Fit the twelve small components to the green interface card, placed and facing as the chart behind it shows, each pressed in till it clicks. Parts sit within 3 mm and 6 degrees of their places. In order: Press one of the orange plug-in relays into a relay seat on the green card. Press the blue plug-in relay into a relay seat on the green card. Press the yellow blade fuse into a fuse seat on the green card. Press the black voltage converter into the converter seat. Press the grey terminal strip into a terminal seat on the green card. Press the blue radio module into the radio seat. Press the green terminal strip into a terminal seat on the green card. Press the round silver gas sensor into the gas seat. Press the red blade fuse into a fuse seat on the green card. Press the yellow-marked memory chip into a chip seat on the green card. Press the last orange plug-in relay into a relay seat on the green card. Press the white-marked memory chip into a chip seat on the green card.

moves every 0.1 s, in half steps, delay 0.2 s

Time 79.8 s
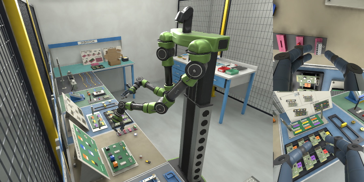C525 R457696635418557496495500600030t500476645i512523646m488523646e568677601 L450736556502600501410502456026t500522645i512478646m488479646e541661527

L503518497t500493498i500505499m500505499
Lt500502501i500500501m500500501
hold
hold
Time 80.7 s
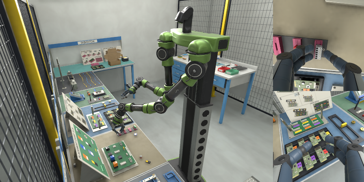C525 R457696635418557496495500600030t500476645i512523646m488523646e568677601 L450740556502600501410502456021t500519645i512482647m488482647e540660527

Lt500495500i500506500m500506500
Lt500496499i500503499m500503499
Lt500489495i500509496m500509496
Lt500481490i500515493m500515493
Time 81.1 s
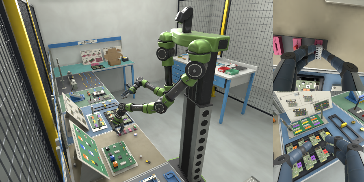C525 R457696635418557496495500600030t500476645i512523646m488523646e568677601 L450740556502600501410502456011t500515646i512487648m488487648e540661527

Lt500480489i500516492m500516492
L501492499t500480490i500518492m500518492
L503482497501500501500
L505466485504502507500
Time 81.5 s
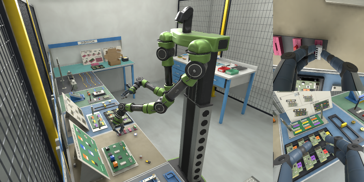C525 R457696635418557496495500600030t500476645i512523646m488523646e568677601 L450741556502600501410502456008t500513645i512488647m488487647e540661527

L509454465507502510500
L516452426507502510500
L521456389505502506500
L525468361501502499500
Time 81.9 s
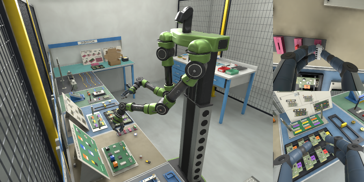C525 R457696635418557496495500600030t500476645i512523646m488523646e568677601 L450736554499600502410500457008t500513644i512488647m488488647e544663525

L526482353499502493500
L525496361498500489500
L522504381498498489500
L517510412498498489500
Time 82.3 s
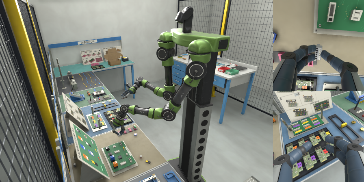C525 R457696634418557496495500600030t500476645i512523646m488523646e568677601 L454731535498600504410500457008t500513644i512488647m488488647e553670515

L513510440498498491500
L509508465
hold
hold
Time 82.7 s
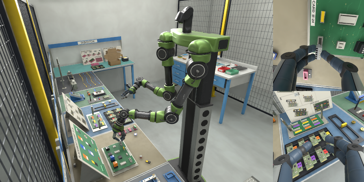C525 R457696635418557496495500600030t500476645i512523646m488523646e568677601 L457732519504600503410505457008t500513644i512488647m488488647e555671509

hold
L501498499
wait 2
L500502500501500499500
L500504500503500497500
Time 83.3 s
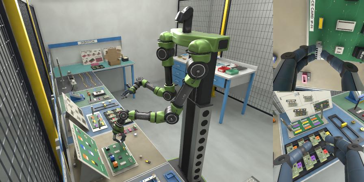C525 R457696635418557496495500600030t500476645i512523646m488523646e568677601 L457733517505600503410506456008t500513644i512488647m488488647e555671509

L500508500
L500508500
L503508500t500482492i500518492m500518492
L503508500
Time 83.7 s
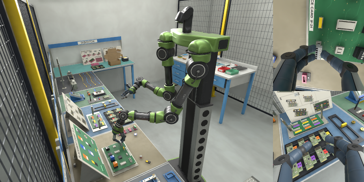C525 R457696635418557496495500600030t500476645i512523646m488523646e568677601 L457734517507600504410508456008t500513644i512488647m488488647e554671509

L503512500
L504518499
L504524499
L504522499
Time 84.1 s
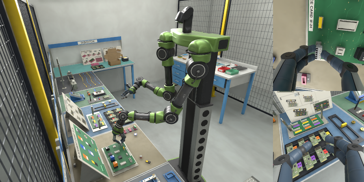C525 R457696635418557496495500600030t500476645i512523646m488523646e568677601 L457735517507600504410508456008t500513645i512488647m488488647e554671509

L507526499
L507530499
Lt500480491i500517493m500517493
L507524499
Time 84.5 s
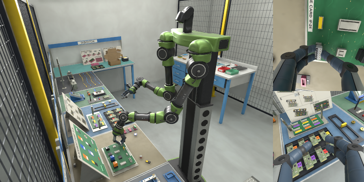C525 R458695635418557496495500600030t500476645i512523646m488523646e568676601 L457737517506600504410507457008t500513644i512488646m488488646e554671509

L504512499
L503500500
L503498500
hold
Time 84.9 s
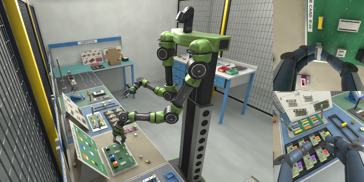C525 R458696635418557496495500600030t500476645i512523646m488523646e568677601 L457737517506600504410507457008t500512644i512488646m488487646e554671509

hold
L503500500
hold
hold
Lt500485494i500514495m500513495
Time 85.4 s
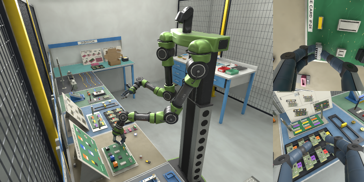C525 R457696635418557496495500600030t500476645i512523646m488523646e568677601 L457736517507600504410508457008t500512644i512487647m488487647e554671509

Lt500495498i500505498m500505498
Lt500501500i500499500m500499500
Lt500502500i500498500m500498500
Lt500503500i500497500m500497500
Lt500504500i500496500m500496500
Lt500511500i500490500m500490500
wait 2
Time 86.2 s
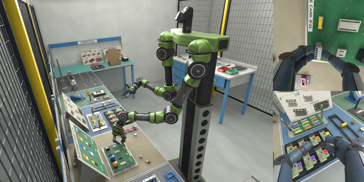C525 R457696635418557496495500600030t500476645i512523646m488523646e568677601 L457737517507600504410508456016t500516645i512484647m488484647e554671509

hold
L501496499t500501501
L501484499
L506468503500500503500
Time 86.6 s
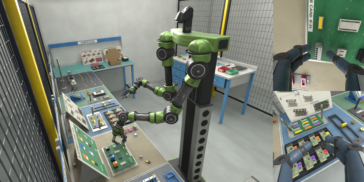C525 R457696635418557496495500600030t500476645i512523646m488523646e568677601 L457737517507600504410508456034t500526645i512475647m488475647e554671509

L526440525503510516500
L553422552504520529500
L581434583503534530500
L601462606500542521500
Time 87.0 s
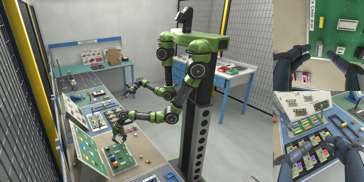C525 R457696635418557496495500600030t500476645i512523646m488523646e568677601 L457733518504600504410506457034t500527646i512475647m488475647e556672509

L609500617498548510500
L607532619494550500500
L595556605493546493500
L579568590491538487500
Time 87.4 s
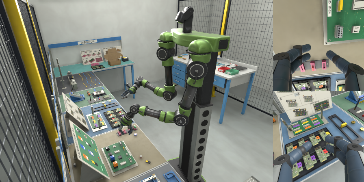C525 R458695635418557496495500600030t500476645i512523646m488523646e568677601 L471725533492600505403494477034t500526646i512475647m488475647e574676508

L558564564492528485500
L539552540495518488500
L522532521498510491500
hold
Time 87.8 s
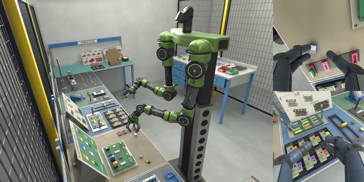C525 R457696635418557496495500600030t500476645i512523646m488523646e568677601 L484734549498600501400498499034t500526646i512475647m488475647e579677508

hold
hold
hold
L503506500
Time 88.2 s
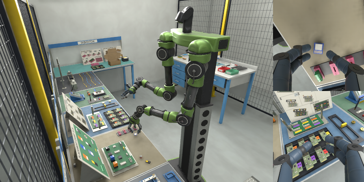C525 R457696635418557496495500600030t500476645i512523646m488523646e568677601 L486739551502600500400502503034t500526646i512475647m488475647e578677509

L503514500
L503522500
L501524499
L501522499
